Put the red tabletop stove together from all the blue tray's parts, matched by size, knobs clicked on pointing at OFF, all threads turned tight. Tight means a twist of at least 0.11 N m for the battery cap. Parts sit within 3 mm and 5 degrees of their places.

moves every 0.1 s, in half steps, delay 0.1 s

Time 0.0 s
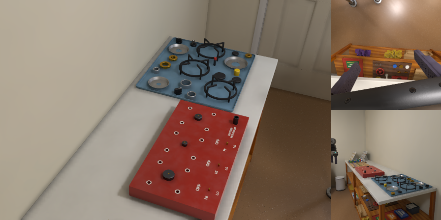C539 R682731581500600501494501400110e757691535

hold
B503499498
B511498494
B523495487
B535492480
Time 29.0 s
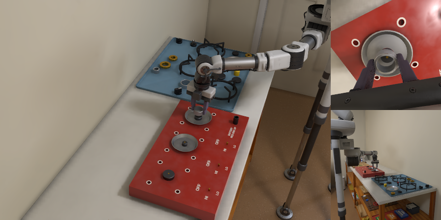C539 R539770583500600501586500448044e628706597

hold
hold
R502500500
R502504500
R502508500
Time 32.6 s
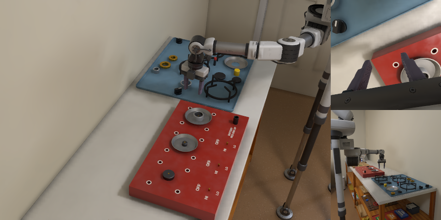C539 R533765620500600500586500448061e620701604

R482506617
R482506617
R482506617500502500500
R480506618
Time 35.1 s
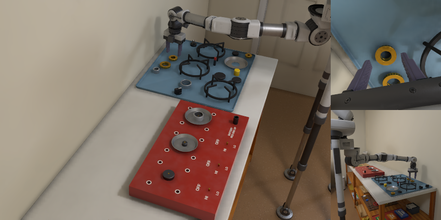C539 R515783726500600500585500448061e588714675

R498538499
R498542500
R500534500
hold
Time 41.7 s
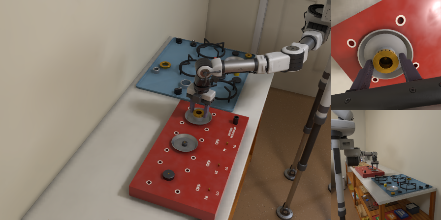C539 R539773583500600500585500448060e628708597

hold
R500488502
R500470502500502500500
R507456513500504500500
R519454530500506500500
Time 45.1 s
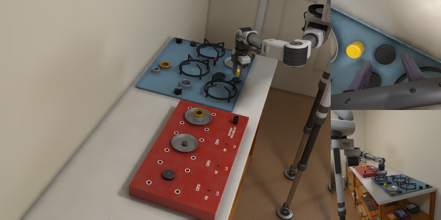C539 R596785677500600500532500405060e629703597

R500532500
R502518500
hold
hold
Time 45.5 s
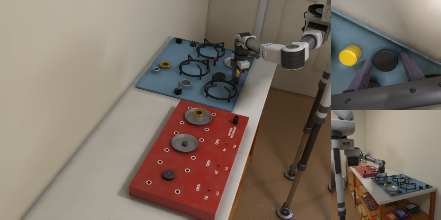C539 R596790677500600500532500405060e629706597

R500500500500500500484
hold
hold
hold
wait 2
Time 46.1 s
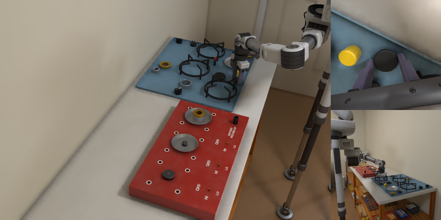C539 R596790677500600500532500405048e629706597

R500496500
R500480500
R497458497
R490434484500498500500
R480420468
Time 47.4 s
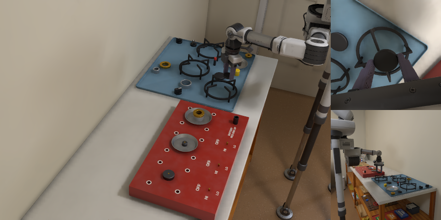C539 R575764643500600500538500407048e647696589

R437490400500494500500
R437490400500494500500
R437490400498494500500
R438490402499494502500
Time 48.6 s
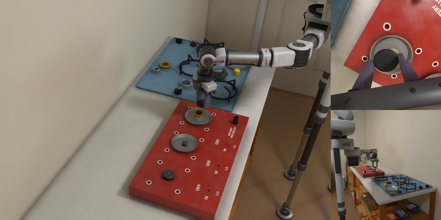C539 R541763585501600501547501412048e630704597

R489518486
hold
R499500502
hold
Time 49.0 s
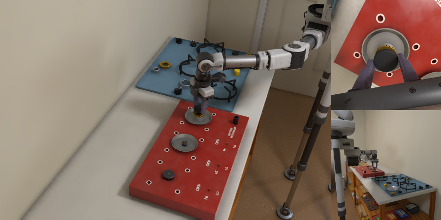C539 R539766583500600500548500412048e629705597

R500500500
R500500500
R500504500
R500506500
R500508500
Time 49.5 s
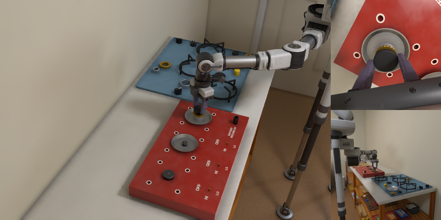C539 R539767583500600500548500412048e629705597

R500506500
R500506500
R500508500
R500508500
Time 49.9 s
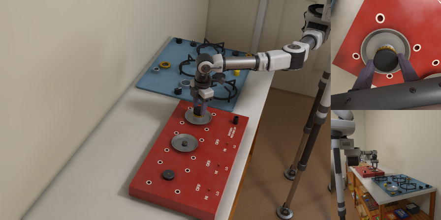C539 R539768583500600500548500412048e628706597

R500508502
R500508502
R500506500
hold
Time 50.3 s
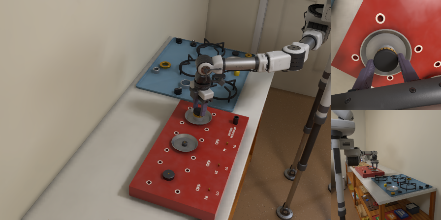C539 R539770583500600500548500412048e629707597

hold
hold
R500502500500500500511
hold
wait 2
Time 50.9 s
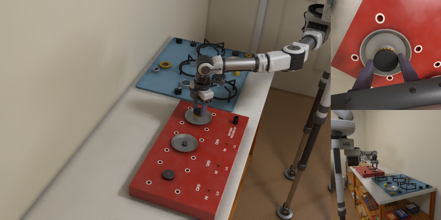C539 R539770583500600500548500412059e628707597

R500490502
R500474508500496500500
R500464525501490498467
R500466551501484498500
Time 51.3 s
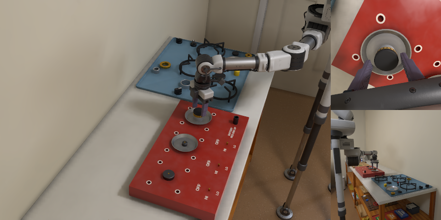C539 R539767584500600500549500413059e628705597

R498476581501480498500
R498486603501474498500
R496494616503468495500
R496500622505466495500
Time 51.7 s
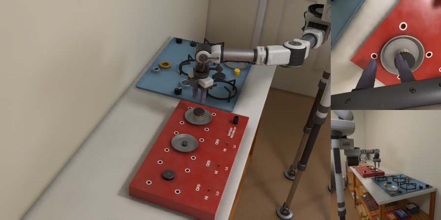C539 R539762601502600501562500422026e627702599

R496504622505464495500
R496508622505464497500
R496508622505462497500
R498510622507462496500
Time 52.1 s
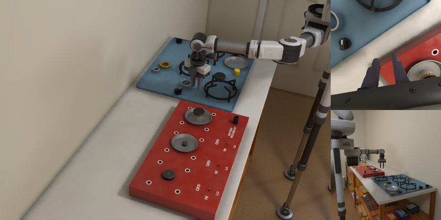C539 R537763626504600505579500439026e622701603

R498510622507460496500
R495510620507460496500
R494510621505460497500
R495510620506458499500
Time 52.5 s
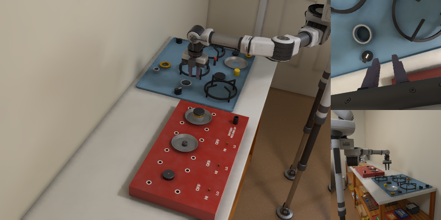C539 R536765650504599510593500463026e615702609

R495510620506458499500
R495510618508458498500
R495510618508460500500
R495510618506460501500
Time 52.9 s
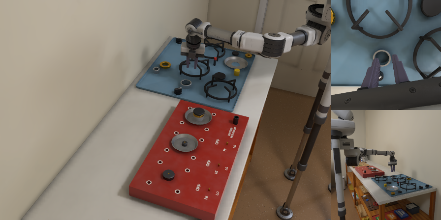C539 R535767674502599515600500491026e608702617

R495508618506460501500
R493508619506458501500
R493510619509458502500
R493510619507458503500
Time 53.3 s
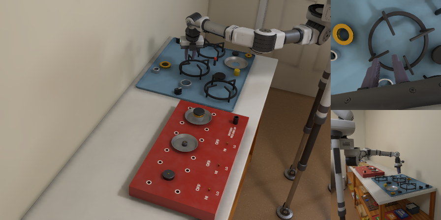C539 R534769698497598519598500519026e601702628

R493510619507460503500
R492510621507460503500
R491510619507460503500
R494508621507460503500
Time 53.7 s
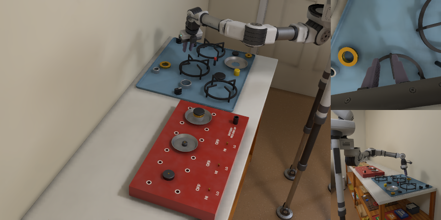C539 R532771722489597521589500546026e594702643

R493508619505462505500
R493510619505464505500
R491512619505464505500
R493514619505464505500
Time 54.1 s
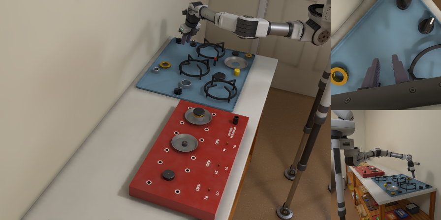C539 R530773746481596521574500567026e589703662

R493514617503468505500
R491518609503470503500
R491520591503476503500
R490520564503482503500
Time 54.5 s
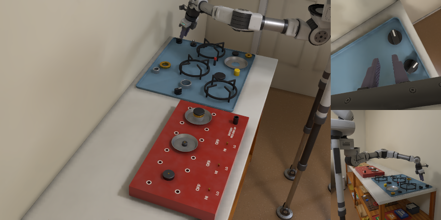C539 R528776769475595518558500582026e589706684

R494516534500490502500
hold
R499502502
R498500499500500502500
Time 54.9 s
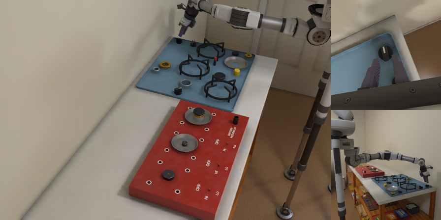C539 R527779775473595517552500585026e590708690

R500500500
hold
R498502500
R490522502
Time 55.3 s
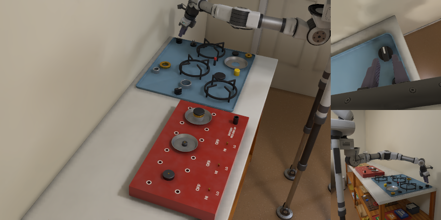C539 R527779775472595517552500585026e590708690

R485544508
R485550508
R489538507
R495520503
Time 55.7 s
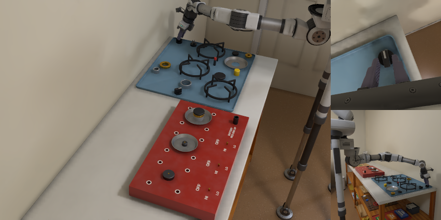C539 R524787776472595517552500585026e591713694

R499508502
hold
R500500500500500500474
hold
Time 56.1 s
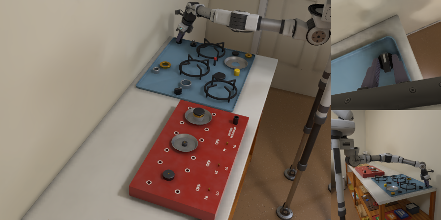C539 R524788776472595517552500585026e591714694

hold
hold
hold
hold
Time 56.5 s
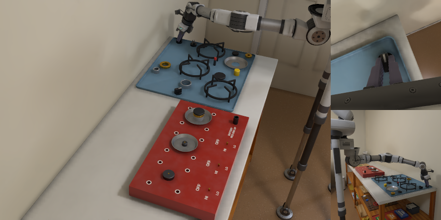C539 R524788777472595517552500585012e591714694

R500496500
R500478498
R501456496
R504434481500498500500
R505422462
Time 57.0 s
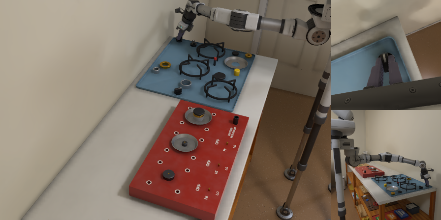C539 R524783776472594517552500585012e590710692

R509426432
R513438408500498498500
R517458391
R520470384500498498500
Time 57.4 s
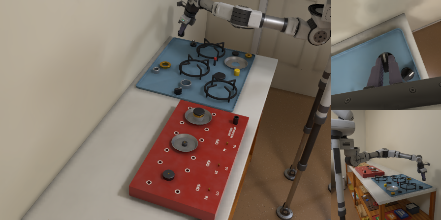C539 R526769762472594516551500586012e589699673

R521484382500498500500
R521490380500498500500
R521498378500496498500
R519498378e535476395
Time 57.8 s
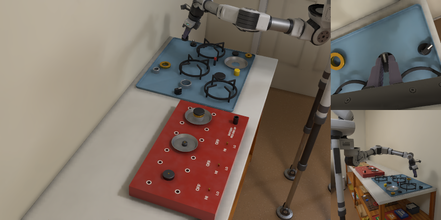C539 R531765738471594516550500587012e594693650

R519500378e540478400
R519500380500498500500
R521500380
R519500380500496500500
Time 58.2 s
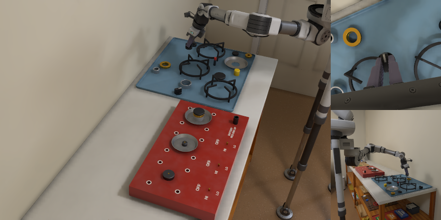C539 R535765714471594516548500588012e603689630

R519500380
R519500380500496498500
R519500380
R519500380
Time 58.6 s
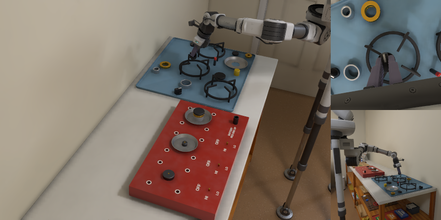C539 R539765690471594515546500589012e615688613

R519500380500498500500
R519500380500496500500
R521500380
R519500380
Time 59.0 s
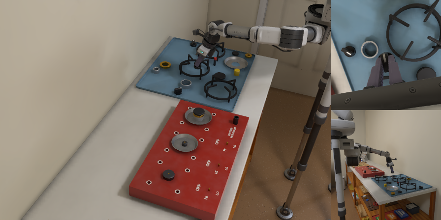C539 R544765666471594515545500589012e630688600

R519500380500498500500
R519500380500496500500
R519498380
R519498380498496499500
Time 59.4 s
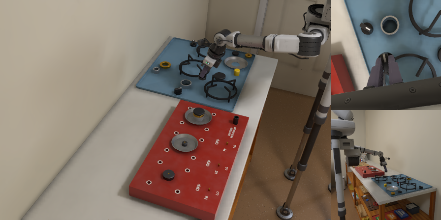C539 R548765642470594515543500590012e645691591

R519500380
R519500380500496500500
R519500380
R519498380500498500500
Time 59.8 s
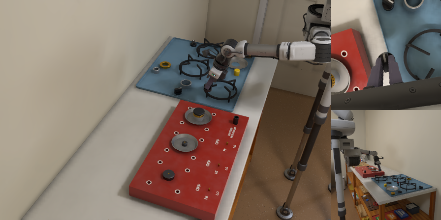C539 R552765618470595514541500591012e656694587

R519498380500498500500
R519498380500496500500
R519500380
R519500380
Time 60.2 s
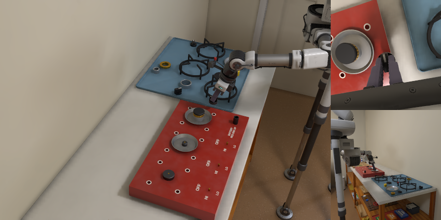C539 R556765594470594514540499592012e664698584

R519500380498498500500
R519500380498496500500
R519502380
R517504381
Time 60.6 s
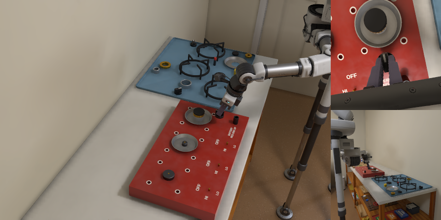C539 R561765570470594513538500592012e666702583

R516508385500498500500
R516510395
R514514419
R508516447
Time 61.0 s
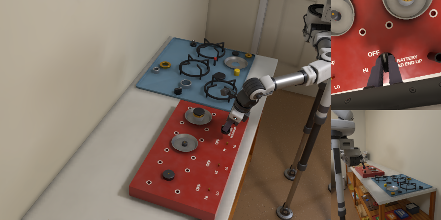C539 R565766548470594513537499593012e661707584

R503512477
hold
R500500500
R500500500
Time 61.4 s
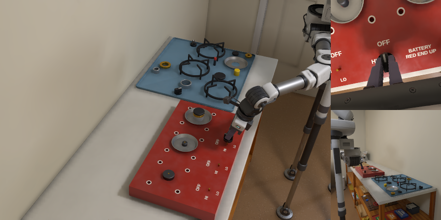C539 R565768543470594512537500593012e660708584

R500500500500498500500
hold
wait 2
R500502500
R500506500
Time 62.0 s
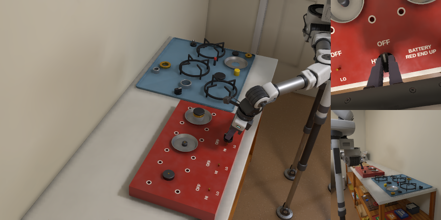C539 R565768543470594512536500593012e660708584

R498510500
R498510500
R498512500
R500512500
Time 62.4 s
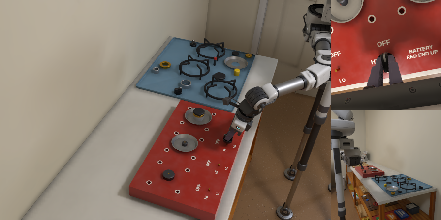C539 R565770543470594512536500593012e659709584

R500512500
R500512500
R500512500
R500512500
